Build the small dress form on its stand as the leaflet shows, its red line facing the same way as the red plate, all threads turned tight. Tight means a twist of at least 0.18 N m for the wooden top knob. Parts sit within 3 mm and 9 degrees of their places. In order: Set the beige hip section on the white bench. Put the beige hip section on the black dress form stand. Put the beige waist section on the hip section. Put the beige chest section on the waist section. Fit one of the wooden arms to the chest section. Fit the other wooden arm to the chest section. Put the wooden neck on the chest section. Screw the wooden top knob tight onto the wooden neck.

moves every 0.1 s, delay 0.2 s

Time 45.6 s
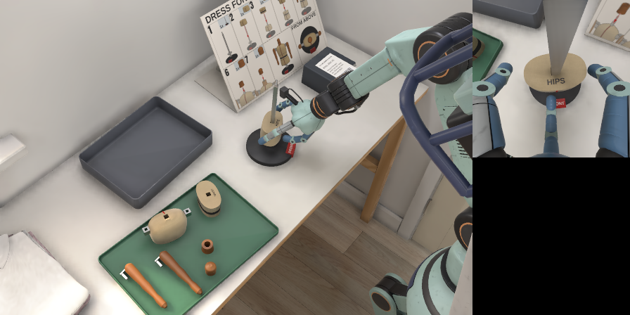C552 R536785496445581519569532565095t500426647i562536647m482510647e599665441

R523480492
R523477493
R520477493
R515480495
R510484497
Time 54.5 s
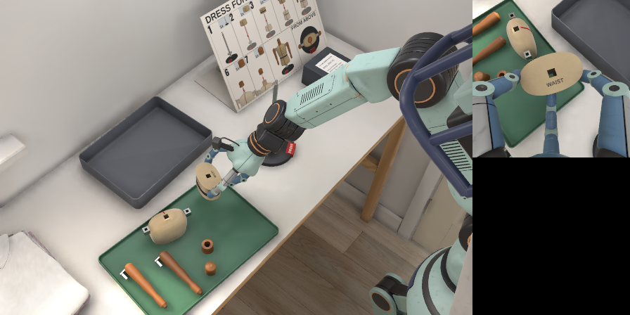C552 R495781452442581493530530591065t500446645i547528647m489506647e584668429

Rt500505503i495493500
Rt500507503i494491500
Rt500509501i493489500
R501498501500501500500t500510499
R503489504501504500500
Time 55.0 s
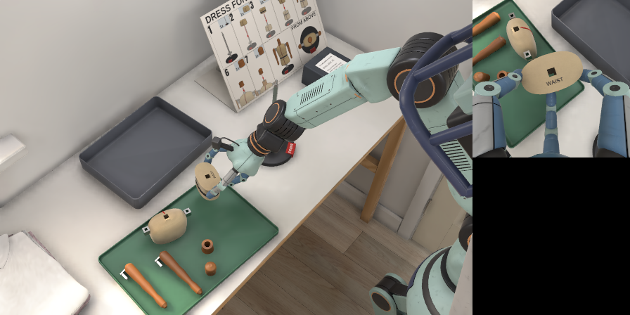C552 R495781452442581493530530591064t500447649i548528647m490506647e584668429

R506479509501507499500
R510469513500510499500
R512463517500513499500
R513462518500514499500t500500498
R512462518500514499500t500499497m499500500
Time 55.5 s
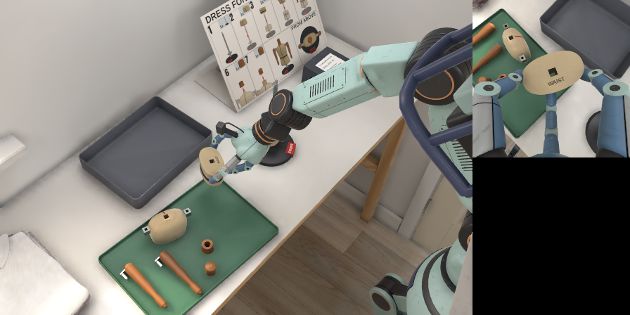C552 R499768458442582503544529585065t500447648i549528647m490506647e593661425

R513461519501514499500t500498497
R514460521501514499500t500504498i494494500
R515458522500515498500t500510500i496496500
R516457523500516498500t500512501
R516458524500516499500
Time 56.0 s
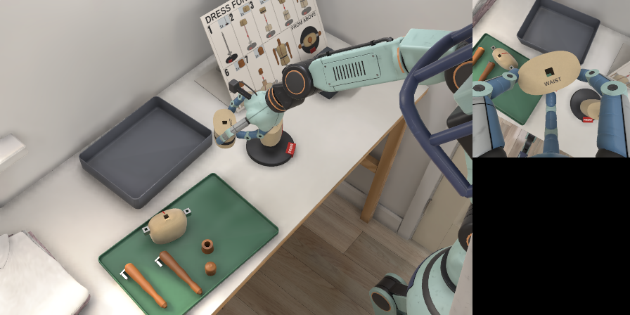C552 R507747469447583518566527570066t500443645i546526647m489506647e606654419

R516464523500515499500
R513477519500512499500
R508493512500507499500
R503499507500504499500
hold
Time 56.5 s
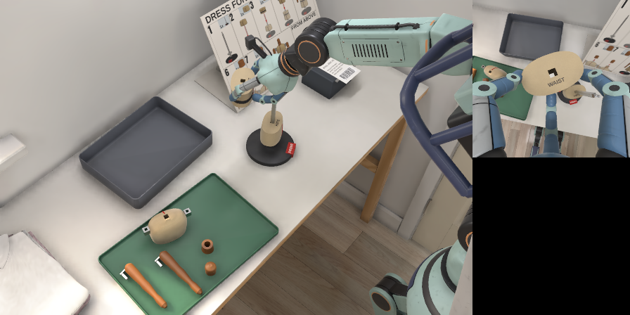C552 R515731481454584530581526552065t500447646i549529647m489506647e612651416

hold
hold
hold
R509499506500501500500
R519498514500502500500
R527498520500502500500
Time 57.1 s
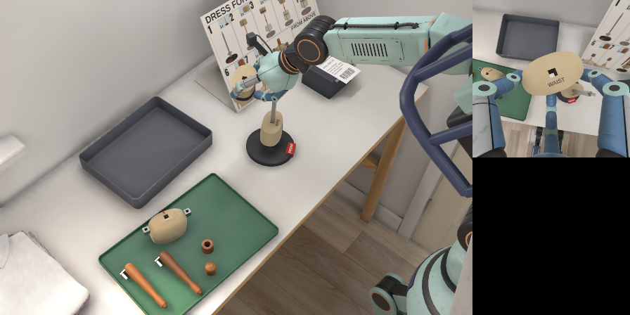C552 R516731481455584530582526552065t500447646i549529647m489506647e612651416

R532499523499502500500
R532501524499502500500
R529504522500502500500
R520509515
R509512506
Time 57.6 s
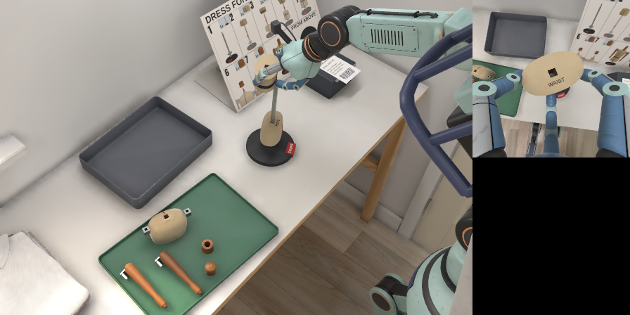C552 R531731493455584531583527548065t500447646i549529647m489506647e617650415

R503511502
R501509501
R500509500
R500509500
R500509500
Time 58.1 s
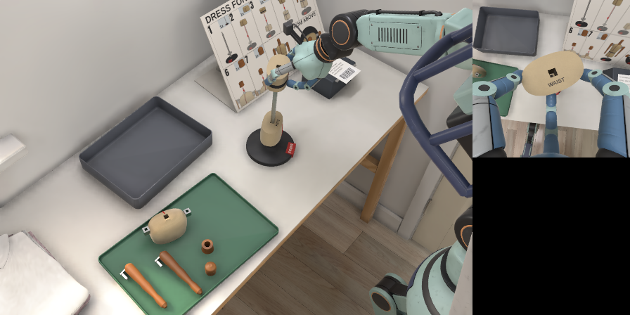C552 R535737495456584531584526548065t500447646i549529647m489506647e616650416

R500510500
R500514500
R500518499501500501500
R500523500501500502500t500501502i495494500m501500500
R500526500501500502500t500502503i495495500
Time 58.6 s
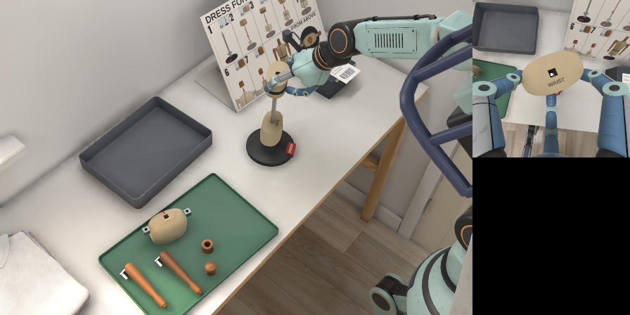C552 R535743495455584532584527548065t500447646i549529647m489506647e614651418

R500528500t500504503i496496500
R500528500501500501500t500507501
R500528500t500508499i496497500
R501527500t500504498i497497500
R501526500
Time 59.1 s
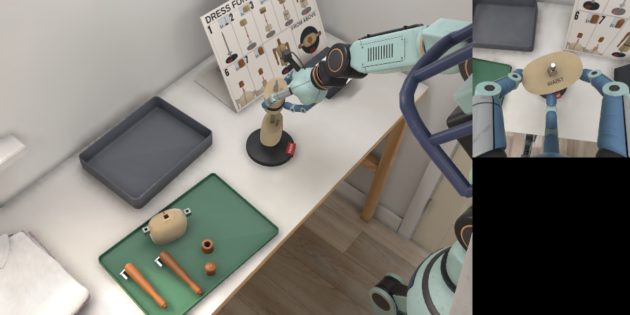C552 R535758496453582533583528548065t500446649i548529647m490507647e609654424

R501525500
R501520499
R501515500
R500511500
R500508500
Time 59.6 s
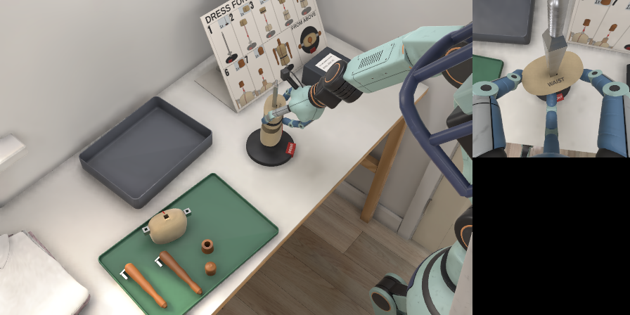C552 R535772496453582533583528548066t500446647i548529647m490507647e604658430

R501504500
R501502500
Rt500502500
Rt500504500
Rt500492500i506504500m496502500
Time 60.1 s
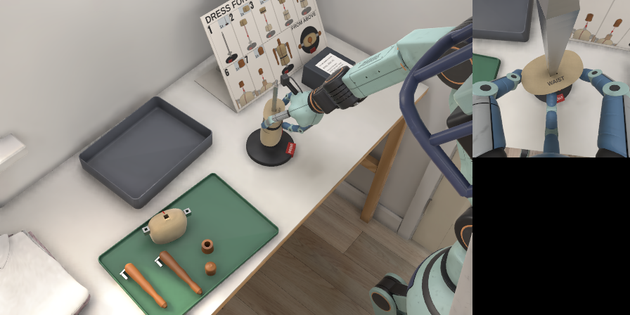C552 R535774496453582533583528548066t500446647i549528647m490507647e603659431

Rt500488499i510505499
Rt500486498i510506499m496502500
Rt500492499i507504499
Rt500497501
Rt500499501i502501500
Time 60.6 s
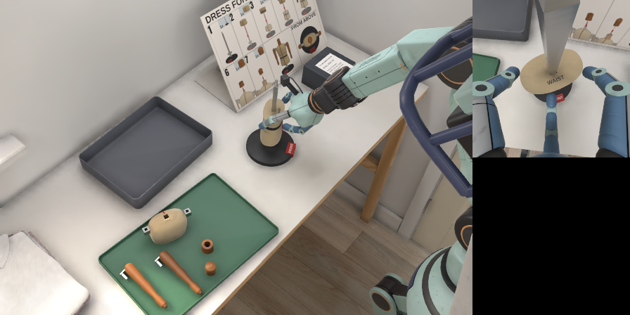C552 R535774496453582533583528548084t500433646i557533647m486508647e603659431

Rt500498501
Rt500497500
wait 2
R504492497t500501500
R508484494
R511478492
R512474492
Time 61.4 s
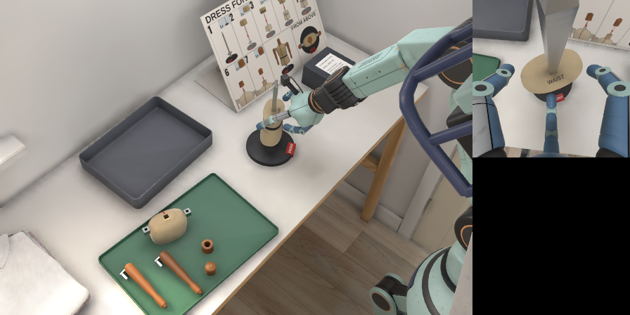C552 R537771494453582533583528548089t500429647i560535646m486509647e605657428

R512470492
R511469492
R509473494
R507480496
R503489498
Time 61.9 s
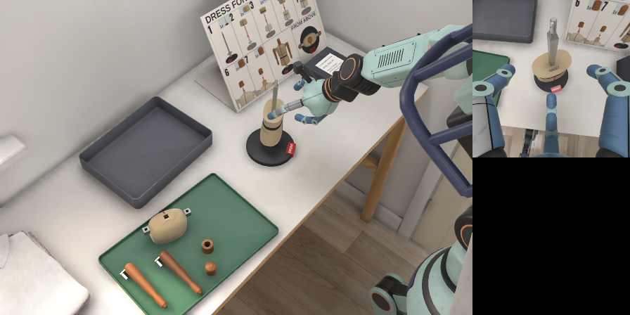C552 R543756490453582533583528548089t500429647i560535646m486509647e616650416

hold
hold
R500500500
hold
hold
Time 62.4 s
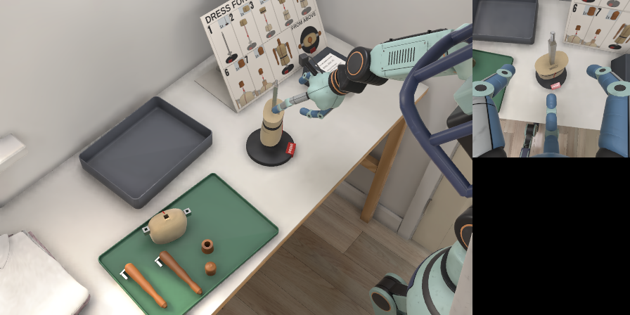C552 R544752489453582533583528548089t500429647i560535646m486509647e617650414

hold
R498500488500496500500t500522500i489494500m473515500
R495501474501491501500
R489504462501486502500i489494500
R482507457501483502500t500503500i489494500
R475508457501482502500t500501500i498498500m499501499
R470509459500482503500t500506499i493496500m508495498
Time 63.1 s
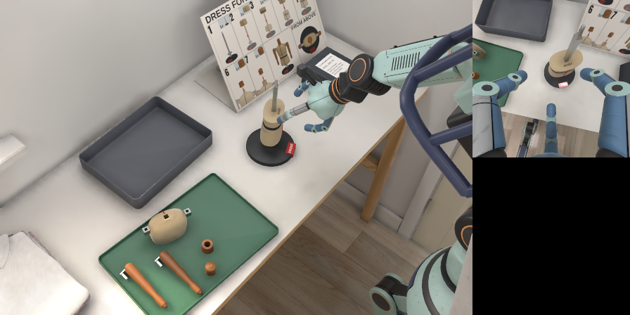C552 R539754474446580525572529564084t500451647i547528646m460523647e620649411

R465511461499482503500t500502500i498498500m501499500
R462511465500482503500i497498500m496502500
R458511468500481503500
R456511472499482503500t500499500
R455512475499482503500m499501500
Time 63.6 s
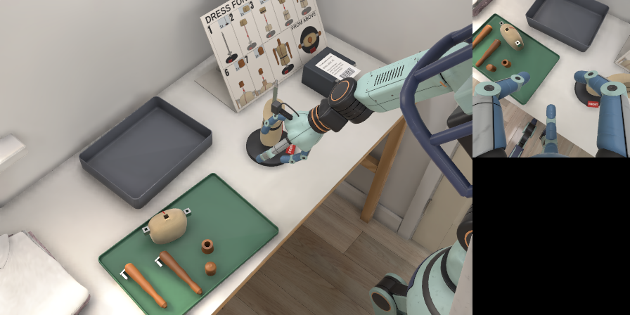C552 R519760453437578505545530584080t500452647i543524647m459523646e611651416

R453512477499481503500
R451513480499481503500
R450515483499482503500
R450517487498482503500
R452519489498482503500
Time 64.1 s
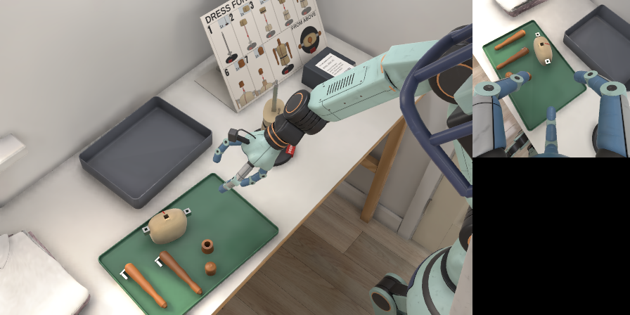C552 R496766442436575485516532593081t500452647i542524647m458524646e591662424

R463520493499486503500
R475519496499489503500
R488512499
hold
R500500500
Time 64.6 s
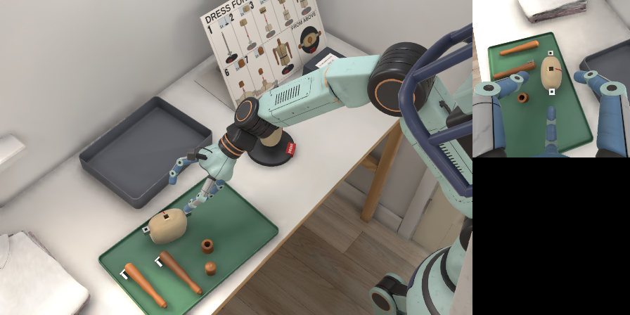C552 R476776437439572466489535593081t500452647i542524647m458524646e575676431

R500500500500500500500
R500500500
hold
Rm509495500
hold
hold
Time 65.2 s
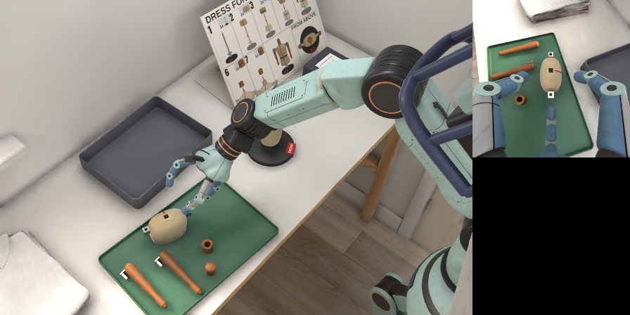C552 R476776437439572466489535593080t500452647i542524647m460523646e575676431

hold
hold
hold
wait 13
R499510500
R499520499
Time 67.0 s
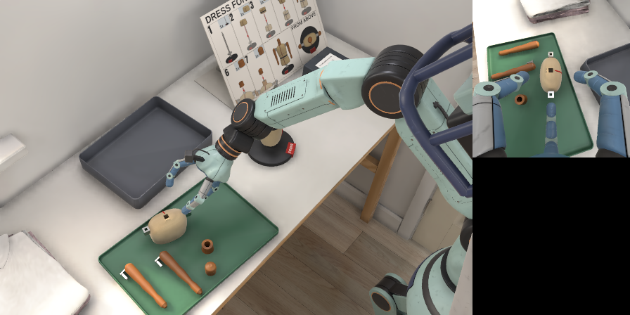C552 R476776437439572466489534593074t500452647i542524647m467519646e575676431

R499527499
R499530499
R500530500
R500526499
R497515498500500500500
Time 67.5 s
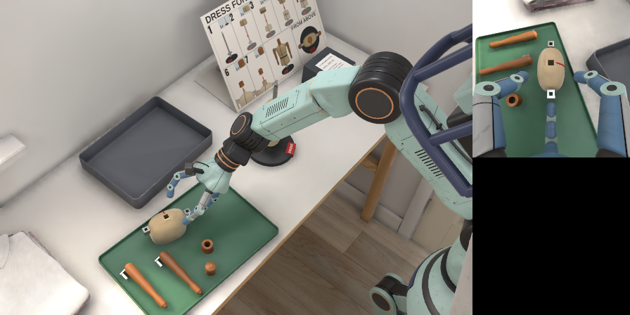C552 R475792437439572466489535593074t500452647i542524647m467519646e569684433

R494507497
R493504496
R493503496
R493502496
R493502496
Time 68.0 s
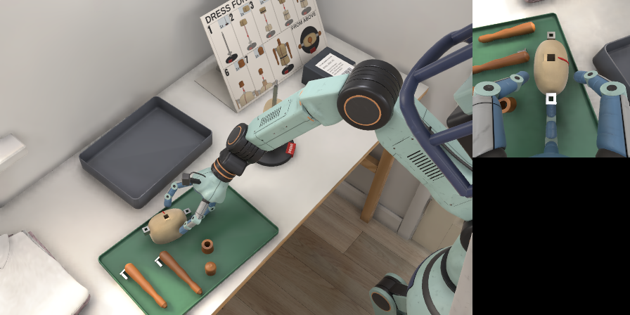C552 R472795435439572466489535593074t500452647i542524647m467519646e565688433

hold
R499501499
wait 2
Rt500511500i493496500m505497500
hold
Rt500511500i493496500
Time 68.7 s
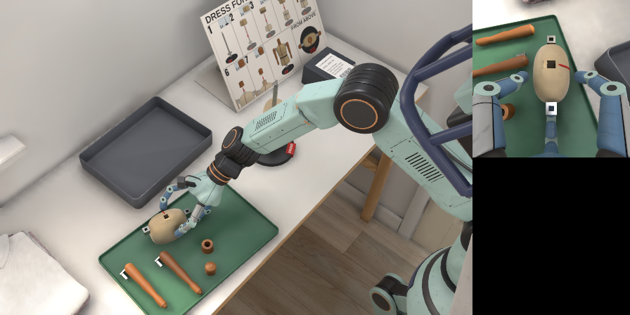C552 R470796434439572466489535593074t500452647i542524647m467519646e564689433

Rt500506500i493496500
Rt500505500i493496500
Rt500507499i494497500
Rt500508499i493496500
R500500500t500509498i492495499m502498500
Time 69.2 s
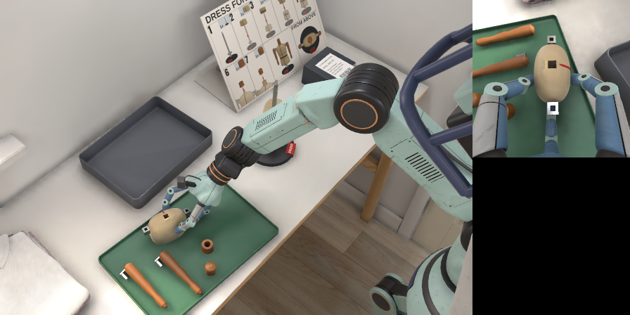C552 R470796434439572466489535593055t500465647i533520647m471517646e564689433

Rt500509498i492494498m503498501
Rt500508497i492492497m504497500
Ri492491498
Ri493491498m504496499
R499499500
R499493500
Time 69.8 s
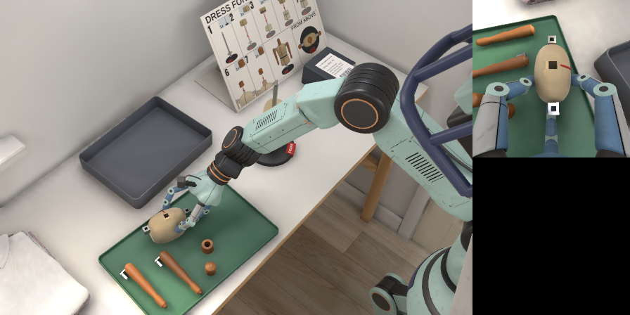C552 R471796434439572466489535593054t500466647i533520647m472516647e564689433

R500484500
R500472500t500500501i493495498m499502499
R500464500i491494498m498503499
R500466500m497504499
R500474500t500503499i492492498m498504499
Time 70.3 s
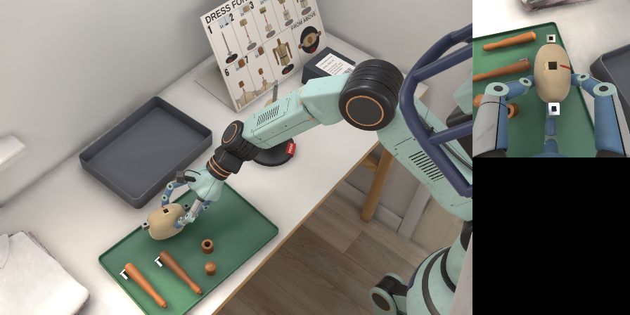C552 R470785434439572466489535593054t500464648i531519647m472516646e569682431

R500485500t500506497i493491497m500501499
R499494500t500509496i495490497m501499500
R499499500
R500500500
Rt500504500i500498500m502497501
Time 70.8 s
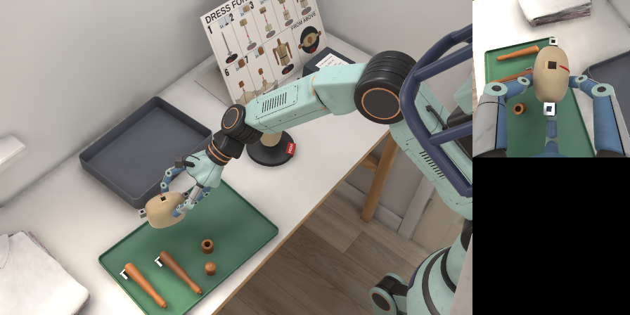C552 R470777434439572466489535593055t500463646i529519647m471518646e571679430

Rt500506501i500496500m502495502
Rt500508501i499494499m502494501
Rt500509500i497491498m503494500
Rt500510498i495489498
Rt500510496m503500498 B502503500
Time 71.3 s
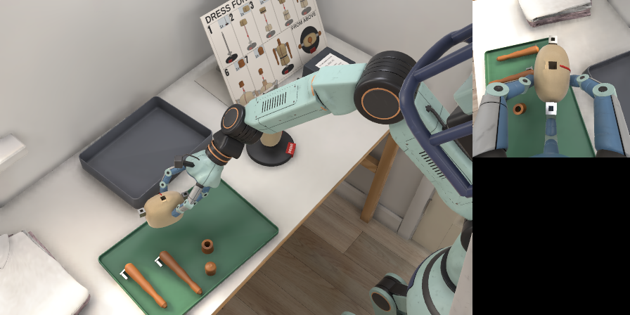C552 R470777434439572466489535593053t500465648i532520647m472514648e571679430

B504508501
B507515501
B511520501
B513525502
B515529502
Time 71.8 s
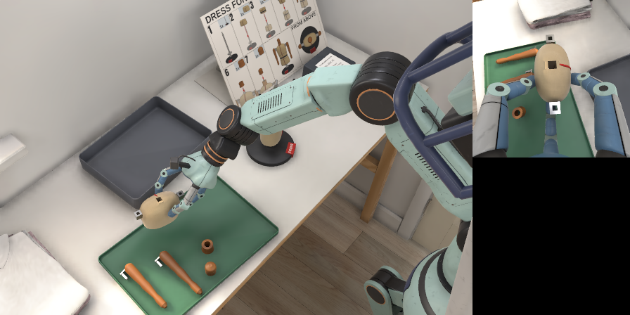C552 R466777432439572466489535593052t500467647i535519648m474514646e565679427

B516531502
B517533502
B518535503
B519535503
B518534502
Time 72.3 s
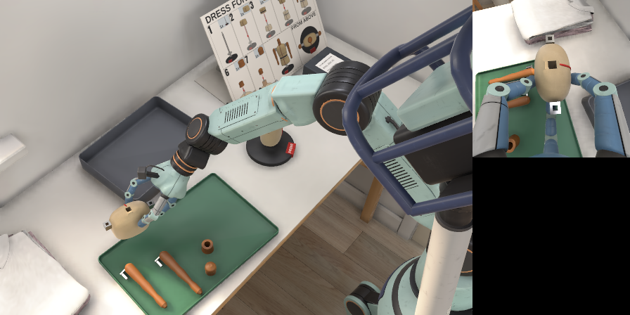C552 R448777424440572466488535593052t500467647i535519648m474514646e546679420

B516532502
B514528502
B512523502
B510519501
B508514501
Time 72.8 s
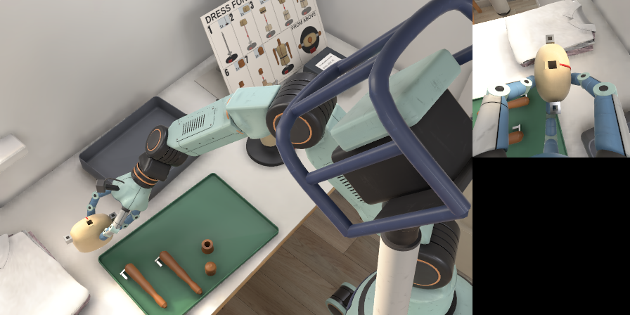C552 R427777415440572465487535593052t500467647i535519648m474514646e528679413

B505508501
hold
hold
hold
hold
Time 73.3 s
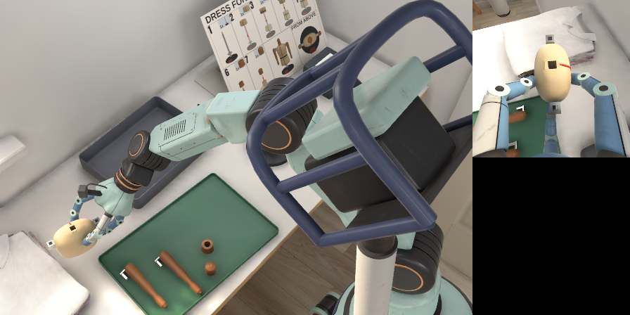C552 R423777414440572465487535593052t500467647i535519648m474514646e524679412

hold
hold
R507495507500505500500
R514489515500512500500
R521484521500517499500
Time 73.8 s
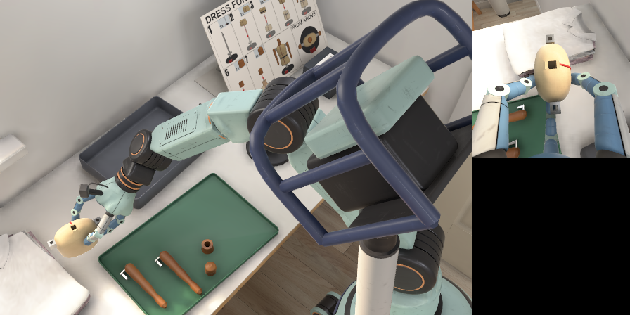C552 R423777414440572466488535593052t500467647i535519648m474514646e525677412

R526483525500520499500
R528483526501522499500
R528485525501522499500
R527486524501522499500
R527486524501522499500
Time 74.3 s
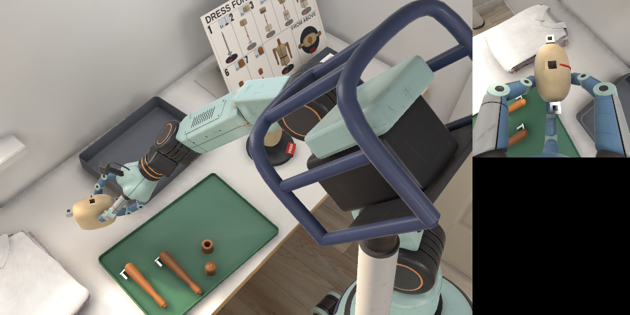C552 R436769427432573489522534591052t500467647i535519648m474514646e539665408

R527487523501521499500
R527486524501522499500
R527485524501522499500
R528485524501522500500
R528485525501521500500
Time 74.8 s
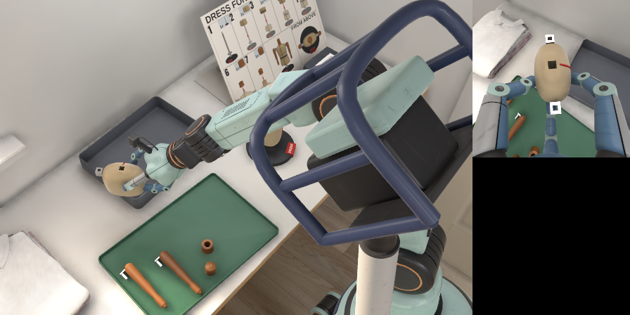C552 R453760443435574521561533572052t500467647i535519648m474514646e552656403

R530484527501522500500
R530484528501522499500
R531484529501521499500
R530485528501520499500
R530484530502521499500
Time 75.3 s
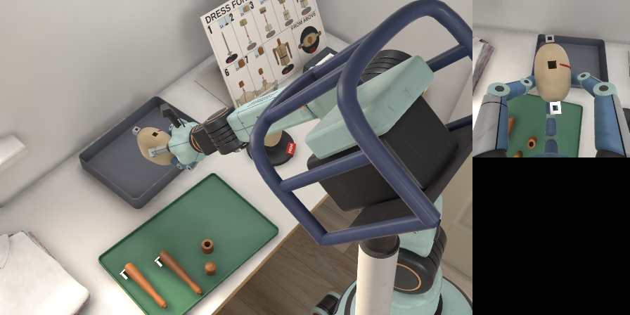C552 R469752457447573543583533546052t500467647i535519648m474514646e563652399

R530483531502521500500
R530483530501521500500
R531484531501521499500
R529484530501520499500
R528483531502521499500
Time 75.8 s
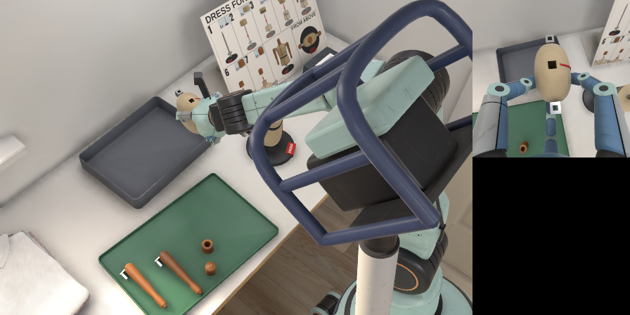C552 R487744473468573561594532511052t500467647i535519648m474514646e568650397

R528483531502521499500
R528483531501520499500
R527483531501520500500
R526483530501521500500
R526483530501521499500
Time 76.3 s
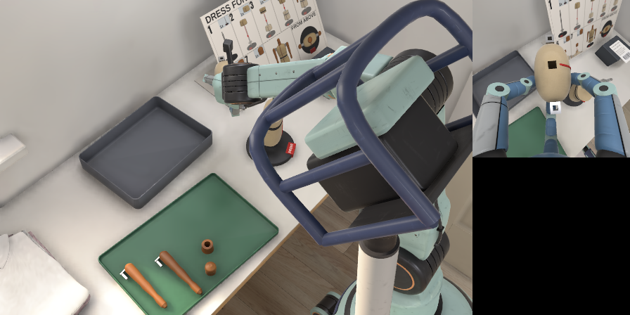C552 R504735490494573569592531475052t500467647i535519648m474514646e567651399

R521486526501517499500
R515490519501512500500
R509494511501507500500
R503497504501503500500
hold
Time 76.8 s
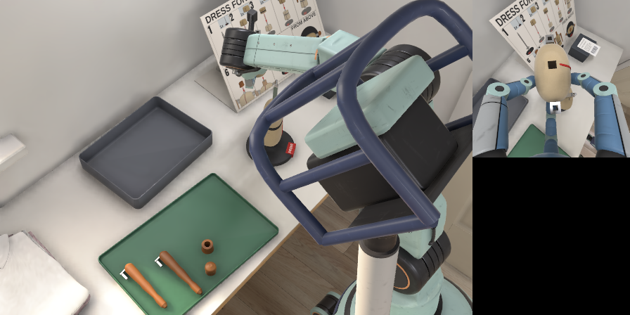C552 R516728503515572567580531448052t500467647i535519648m474514646e564653404

hold
hold
R507498493500503501500
R515497484500506503500
R520498478499507505500
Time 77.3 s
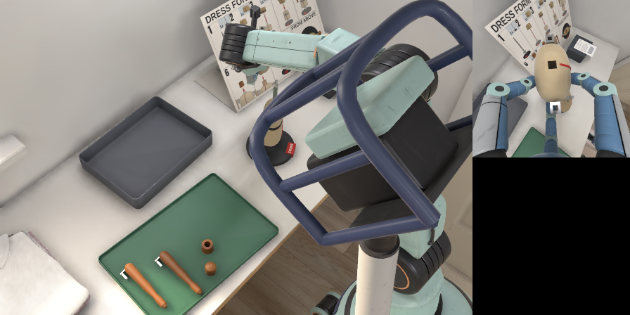C552 R518727502517572567578532446052t500467647i535519648m474514646e564652403

R522502476499507505500
R516507483499504503500
R507511492
R502512498
R500511500
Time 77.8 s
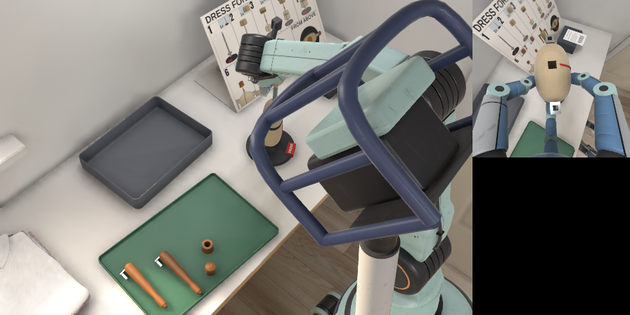C552 R526729493518574565571536439052t500467647i535519648m474514646e571649396

R500509500
R500508500
R500508500
R500510500
R500514500
